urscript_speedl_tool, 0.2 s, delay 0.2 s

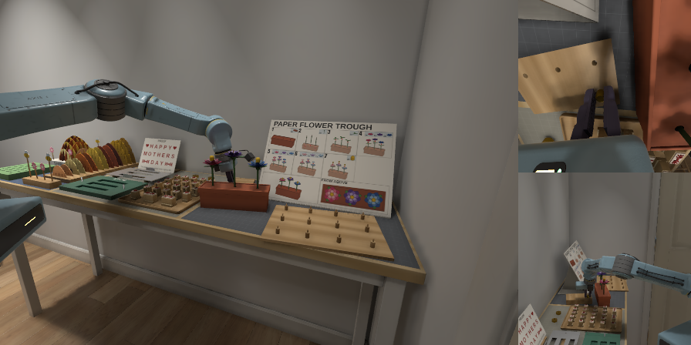R -91 258 789, 25 97 -2, -10 0 -100, 13. Camera 1084, 0 26 97, 100 -2 0

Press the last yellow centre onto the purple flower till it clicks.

speedl(in_tool([0.017, 0.000, -0.066, 0.03, 0.00, -0.13]), a=5)
rq_move(255)
